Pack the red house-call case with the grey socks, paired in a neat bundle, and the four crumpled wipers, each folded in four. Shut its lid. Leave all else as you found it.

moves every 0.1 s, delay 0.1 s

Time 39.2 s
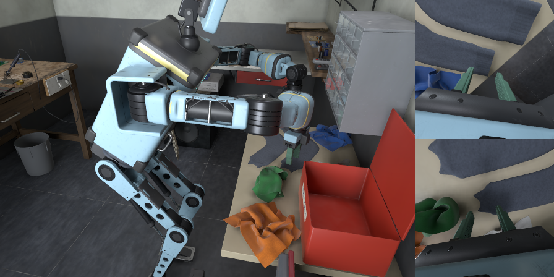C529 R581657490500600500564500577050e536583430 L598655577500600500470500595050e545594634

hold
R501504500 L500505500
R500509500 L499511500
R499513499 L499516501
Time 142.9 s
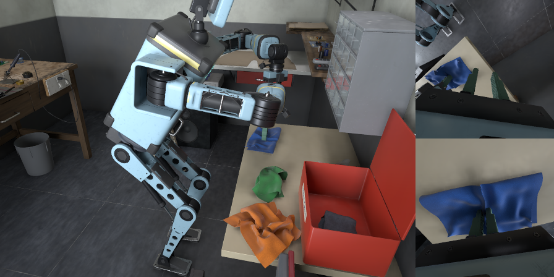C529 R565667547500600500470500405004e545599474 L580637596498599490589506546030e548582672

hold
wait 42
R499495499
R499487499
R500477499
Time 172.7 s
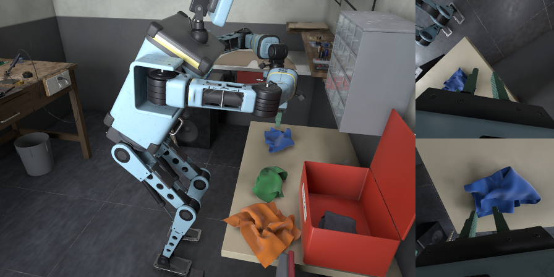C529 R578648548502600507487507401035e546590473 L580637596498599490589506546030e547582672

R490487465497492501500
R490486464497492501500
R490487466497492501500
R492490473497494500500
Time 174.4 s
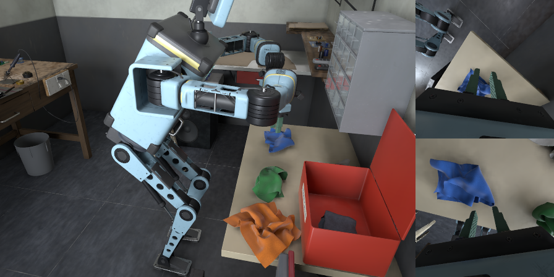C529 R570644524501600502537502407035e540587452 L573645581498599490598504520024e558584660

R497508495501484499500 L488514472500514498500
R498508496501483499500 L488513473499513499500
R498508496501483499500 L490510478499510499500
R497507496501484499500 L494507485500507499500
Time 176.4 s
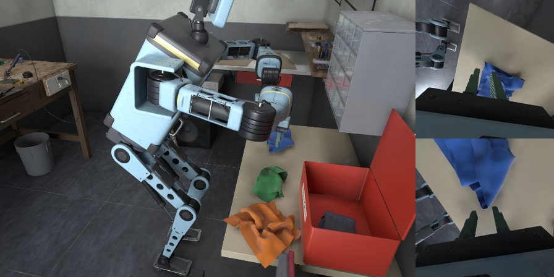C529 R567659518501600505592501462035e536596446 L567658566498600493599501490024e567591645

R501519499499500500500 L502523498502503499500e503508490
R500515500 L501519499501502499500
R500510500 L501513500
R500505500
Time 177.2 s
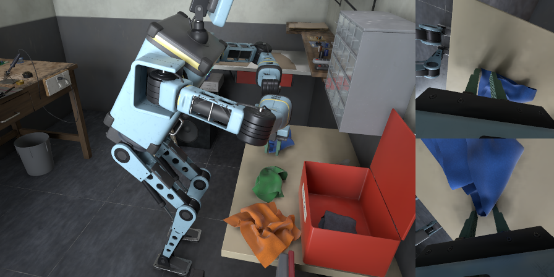C529 R567667518501600504592501462035e536599447 L568667565500600497599499486024e568594642

hold
hold
hold
hold
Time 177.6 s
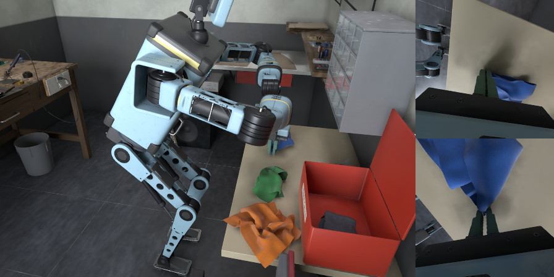C529 R567667518500600504592501462009e536599447 L568667565500600496599500486002e568594642

hold
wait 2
R499492500501498499500 L499494501500501501500
R497483500501497499500 L498485501
R494474500502495499500e499484493 L498475501498502500500
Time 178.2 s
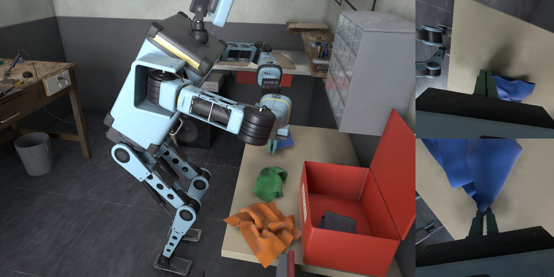C529 R567664518501600505593501464009e535597446 L568664565499600496599500485002e568593643

R492468501502494499500 L498468502498503500500
R492465501503493499500 L498465502498504500500
R492466501503493500500 L498465502498504501500
R491466500502494500500 L498466502498503501500e496481508
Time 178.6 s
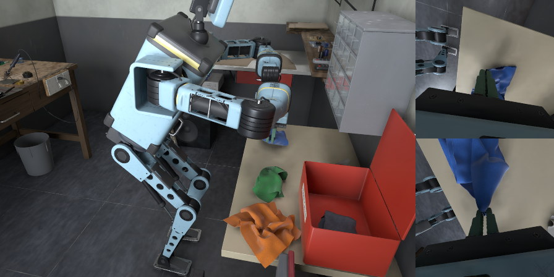C529 R563649518502600509596501473009e534590442 L567650566499600493598500480002e567586647

R490466500502494500500 L497466502499503501500
R489466501 L495466503
R487468500501499502500 L492468503500501502500
R486468501 L491467503500500502500
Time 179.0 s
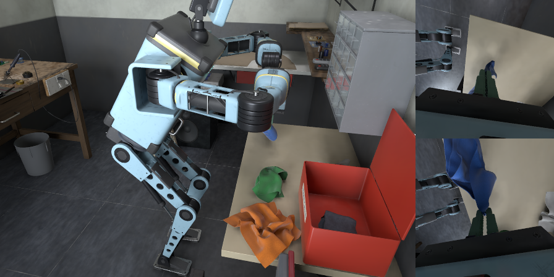C529 R559635518501599511598502478009e533582440 L565636567497600492597501478002e565579649

R485468501500500502500 L491467504501500502500
R486467500500500503500e500491500 L491467504501500502500e497481502
R486468500e497481499 L491468504501500503500e496482503
R486468501500500502500e496476499 L491467503501500503500e497484500
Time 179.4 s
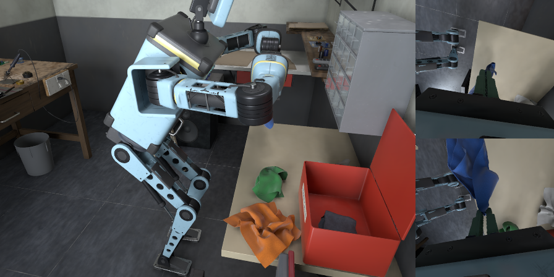C529 R552621519498599512597505478009e532576439 L561621569494600493597504478002e564572650

R486466501500500502500e496477500 L491466503e497485501
R485468501500499503500 L491468504500500502500e496486500
R486468501501499503500 L492468504500500503500e495484501
R489476500 L493475503
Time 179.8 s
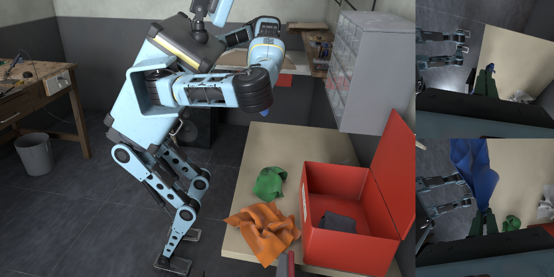C529 R546607519494599512597508479009e530567440 L557607570491599493597507478002e562565650

R493483500 L495483501
R496492500 L498492500501501501500
R499497500
L500500500
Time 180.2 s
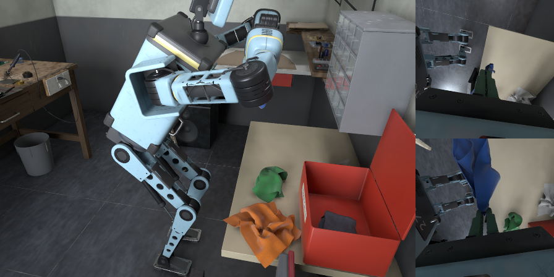C529 R544602519494599512597509479009e530565440 L556602570490599494597509477002e562563650

hold
hold
hold
hold
hold
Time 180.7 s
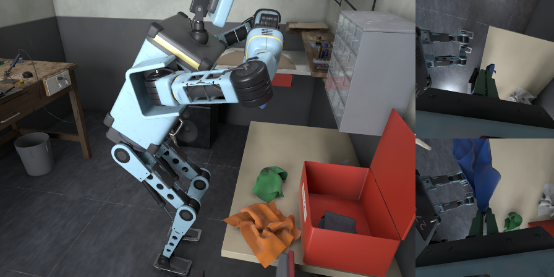C529 R544602519494599513597509479009e530565440 L556602570490599494597509477002e562563650

hold
hold
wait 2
R504486496 L505485503
R509470492 L512469504
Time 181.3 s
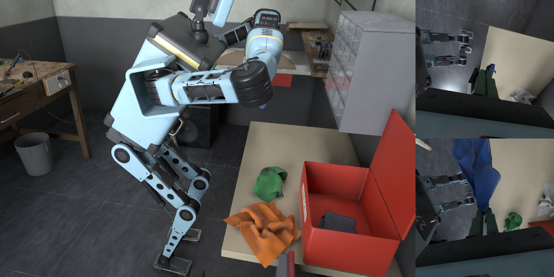C529 R544602519494599512597509479009e529564439 L556602571490599494597509477002e561562650

R516455492 L517455501
R517458494 L517459498e499482490
R502515499 L503516500e500505504
R484581504e503537486 L486581503e502534517
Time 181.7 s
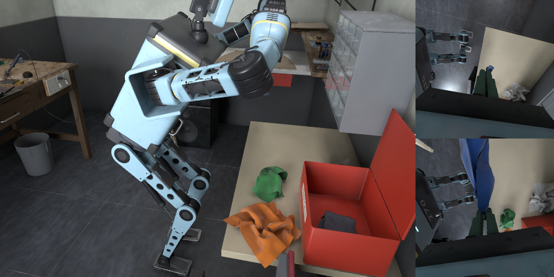C529 R550586516494599513597509479009e529560441 L562586571490599493597508477002e561558648

R485570504 L485570504
R504481499 L503481499
R518415496500501500500 L517415496e497463483
R506462498 L505462498500500500500e498482493
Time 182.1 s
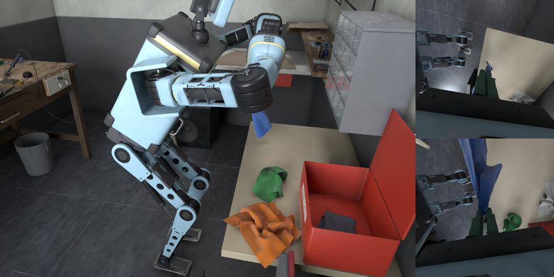C529 R549596516494599513597509479009e529560440 L561596571490599493597508477002e561559648

R487554503 L488553503e501522511
R482584504 L483584505e503538515
R492519502 L493520502e500509504
R501461499 L501462499e497482496
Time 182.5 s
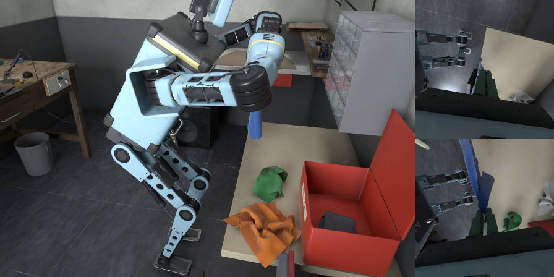C529 R545610517493599512597510478009e529568438 L557610572489599494597509477002e561566652

R497471500 L496471500
R493504501 L492503502
R496512501 L496511502
hold
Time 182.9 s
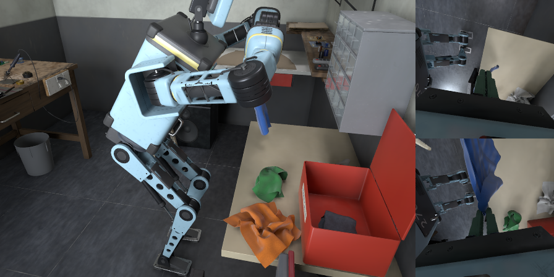C529 R544602517494599512597509478009e529566438 L556602572490599494597508477002e561563652

hold
hold
hold
hold
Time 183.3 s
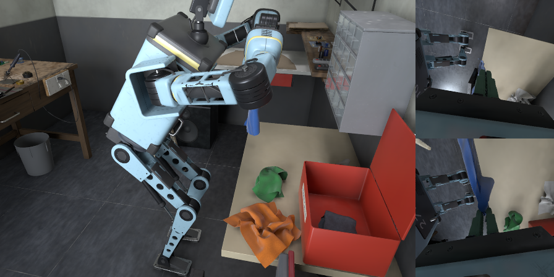C529 R544602517494599512597509478009e529566438 L556602572490599494597509477002e561563652

hold
hold
hold
hold
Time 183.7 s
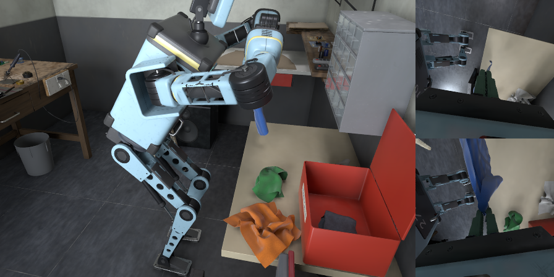C529 R544602517494599512597509478009e529566438 L556602572490599494597509477002e561563652

hold
hold
hold
hold
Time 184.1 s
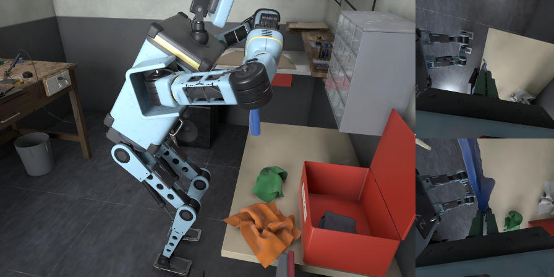C529 R544602517494599512597509478009e529566438 L556602572490599494597509477002e561563652

hold
hold
hold
hold
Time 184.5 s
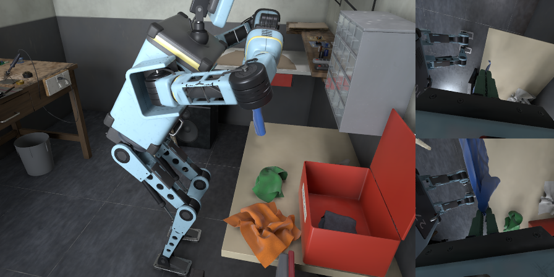C529 R544602517494599512597509478009e529566438 L556602572490599494597509477002e561563652

hold
hold
hold
hold
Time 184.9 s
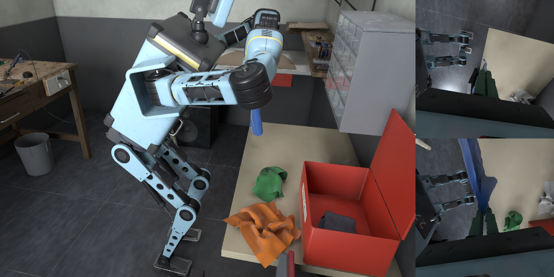C529 R544602517494599512597509478009e529566438 L556602572490599494597509477002e561563652

hold
hold
hold
hold
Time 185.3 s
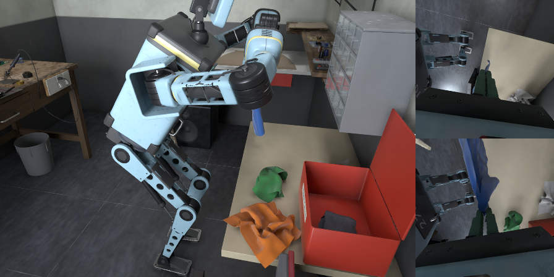C529 R544602517494599512597509478009e529566438 L556602572490599494597509477002e561563652

hold
hold
hold
hold
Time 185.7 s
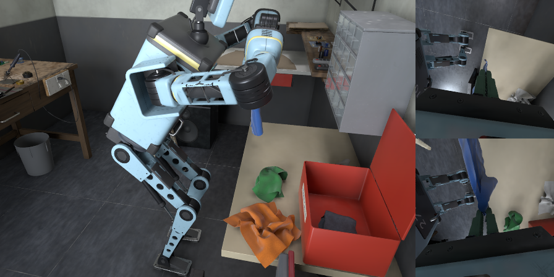C529 R544602517494599512597509478009e529566438 L556602572490599494597509477002e561563652

hold
hold
hold
hold
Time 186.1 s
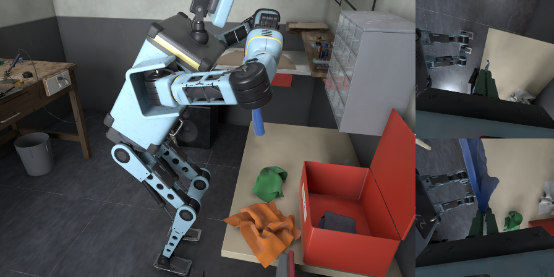C529 R544602517494599512597509478009e529566438 L556602572490599494597509477002e561563652

hold
hold
hold
hold
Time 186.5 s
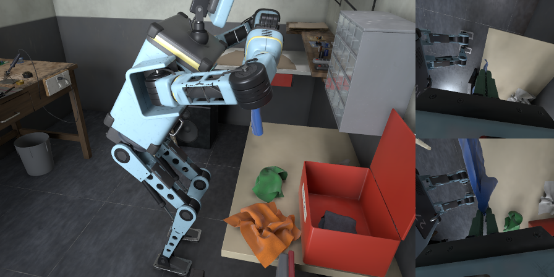C529 R544602517494599512597509478009e529566438 L556602572490599494597509477002e561563652

hold
hold
hold
hold
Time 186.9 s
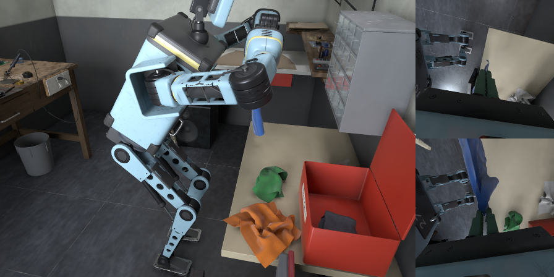C529 R544602517494599512597509478009e529566438 L556602572490599494597509477002e561563652

hold
hold
hold
hold
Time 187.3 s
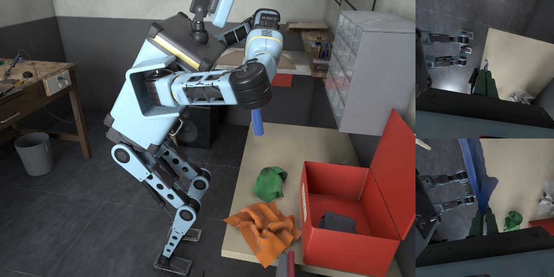C529 R544602517494599512597509478009e529566438 L556602572490599494597509477002e561563652

hold
R501500493504500498540 L502497498499500499500
R502500486508500497540 L504494495497500498500
R503502481512501495530e476515469 L506490492496500498500
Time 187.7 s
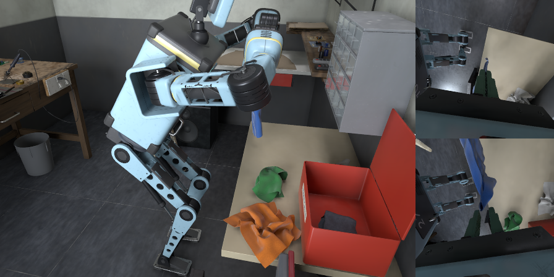C529 R544602515496598518597508479034e526568433 L557601571491599492597507477002e561563652

R505504482514501494500e471517466 L507487492495499497500
R507507489516501494500 L507486492494499497500
R508511497517501495500 L507486492494500497500
R509513500517501496500 L507486492494500498500
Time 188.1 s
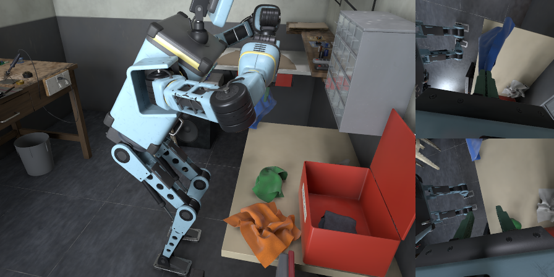C529 R547605510504592540598504479050e514577421 L560595568495599484597501478002e560561652

R510512500517500496500 L507486492494500500500
R509512500516500495500 L507485492494500501500
R509512500516501495500 L507485492494500502500
R509512500517501496500 L507486492494500502500
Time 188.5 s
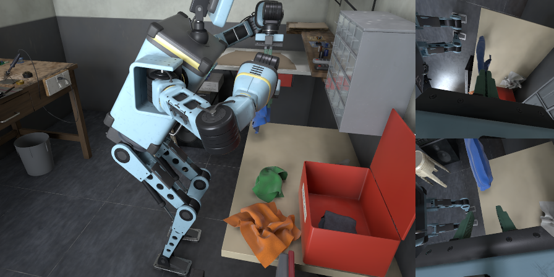C529 R551611510511579561598503479050e505588414 L563589564494597475598500478002e560561651

R509512500517501496500 L507486492494500501500
R509511500517501495500 L507485492493500501500
R508511500517501495500 L506485492493500501500
R508511499517501496500 L506485492494500501500
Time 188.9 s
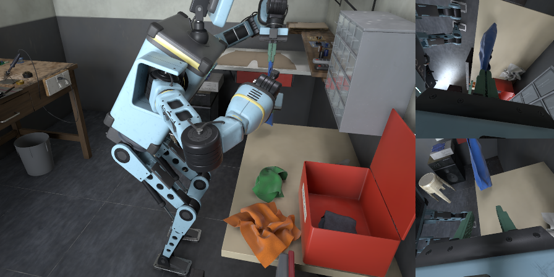C529 R554616510516560578598501479050e495598411 L566582561492594466598500478002e561561650

R509510498516501496500 L507486492494500501500e500497498
R507508499513501496500e487513498 L506489494495500501500e499497499
R505506499509500497500 L504492496497500501500
R502503500505500499500
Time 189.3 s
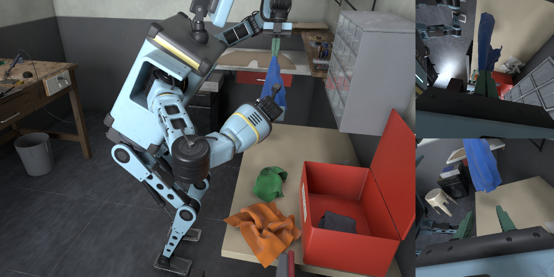C529 R557619509519543588598500478050e490604410 L568578558491591459598500478002e561560650

R501501500 L500499499499500500500
hold
hold
hold
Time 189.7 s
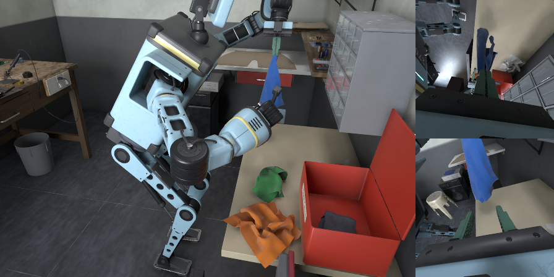C529 R557620509519542589598501478050e489605410 L568577558491591459598500478002e561560650

hold
hold
hold
hold
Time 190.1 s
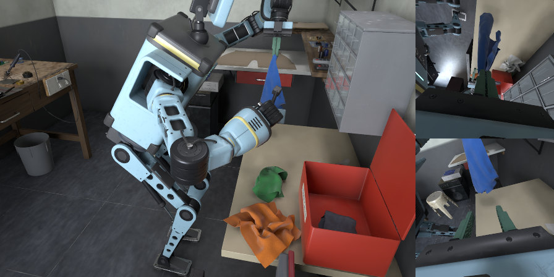C529 R557620509519542589598501478050e489605410 L568577558491591459598500478002e561560650

hold
hold
hold
hold
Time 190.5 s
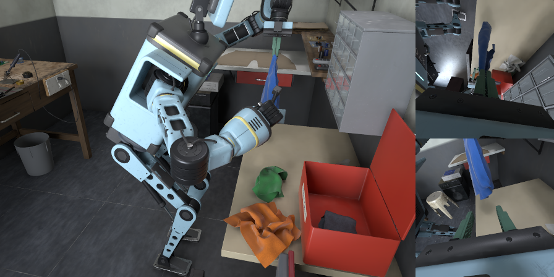C529 R557620509519542589598501478050e489605410 L568577558491591459598500478002e561560650

hold
hold
hold
hold
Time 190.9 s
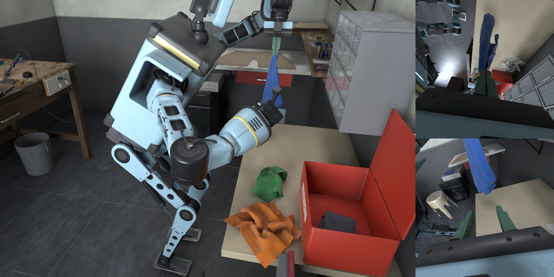C529 R557620509519542589598501478050e489605410 L568577558491591459598500478002e561560650

hold
hold
hold
hold
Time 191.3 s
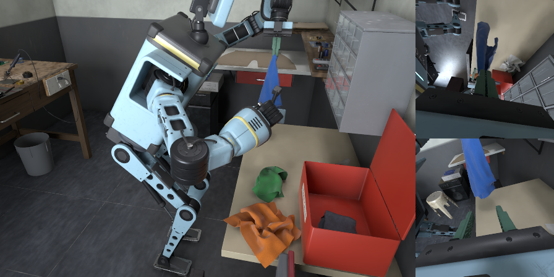C529 R557620509519542589598501478050e489605410 L568577558491591459598500478002e561560650

hold
hold
hold
hold
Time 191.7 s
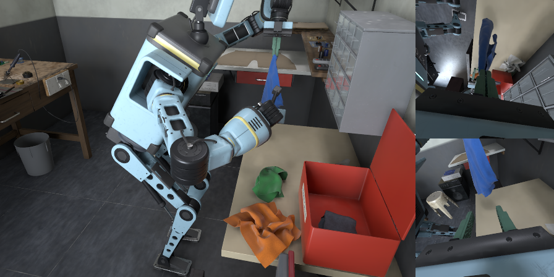C529 R557620509519542589598501478050e489605410 L568577558491591459598500478002e561560650

hold
hold
hold
hold
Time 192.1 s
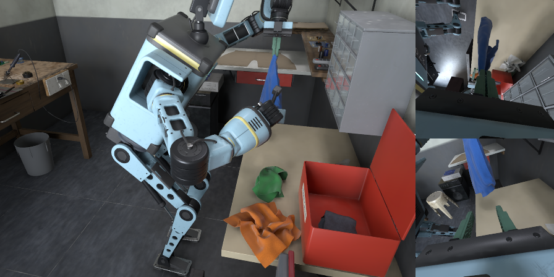C529 R557620509519542589598501478050e489605410 L568577558491591459598500478002e561560650

hold
hold
hold
hold
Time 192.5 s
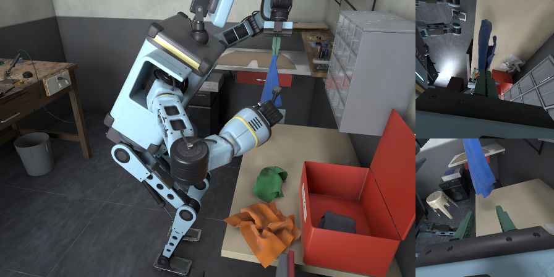C529 R557620509519542589598501478050e489605410 L568577558491591459598500478002e561560650

hold
hold
hold
hold
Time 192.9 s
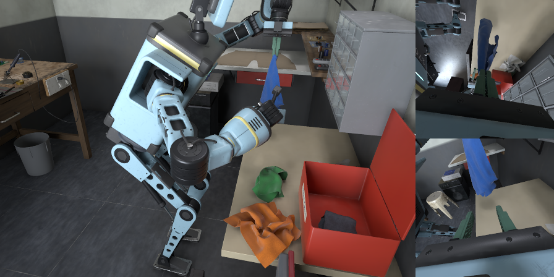C529 R557620509519542589598501478050e489605410 L568577558491591459598500478002e561560650

hold
hold
hold
hold
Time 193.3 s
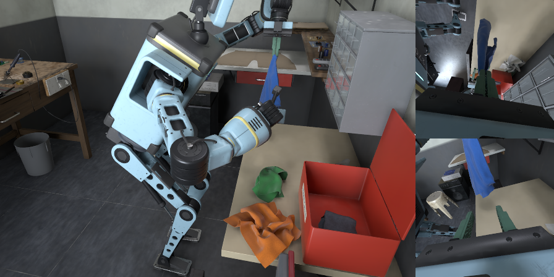C529 R557620509519542589598501478050e489605410 L568577558491591459598500478002e561560650

hold
hold
hold
hold
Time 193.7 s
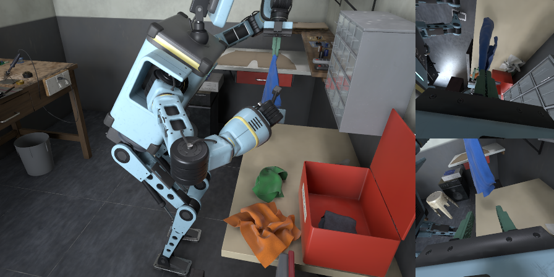C529 R557620509519542589598501478050e489605410 L568577558491591459598500478002e561560650

hold
hold
hold
hold
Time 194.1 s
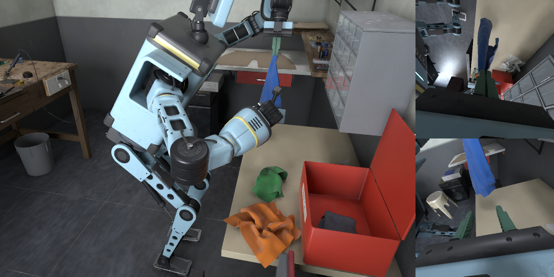C529 R557620509519542589598501478050e489605410 L568577558491591459598500478002e561560650

hold
hold
hold
hold
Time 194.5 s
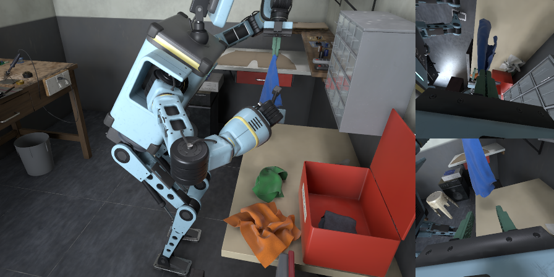C529 R557620509519542589598501478050e489605410 L568577558491591459598500478002e561560650

hold
hold
hold
hold
